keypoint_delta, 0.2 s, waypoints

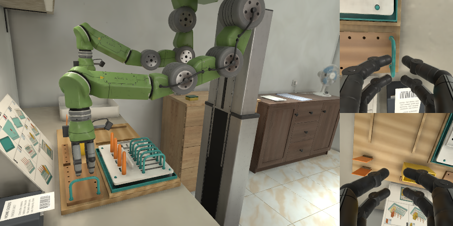R -376 223 1038, 0 100 0, 67 0 -75, 21, tips 19 -18 147, 18 19 146, -18 18 147, -18 -19 146. L -231 365 593, 7 99 -12, 45 -14 -88, 14, tips 18 15 146, 18 -15 146, -18 -15 147, -18 15 146. Base. Camera 1274, 2 28 96, 100 -7 0

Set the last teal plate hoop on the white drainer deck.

R501499501503501496497501503i500499500m500500499r500500500 L502502502496499497496500497t500499500i500500500m500500499r500500500 B500500500
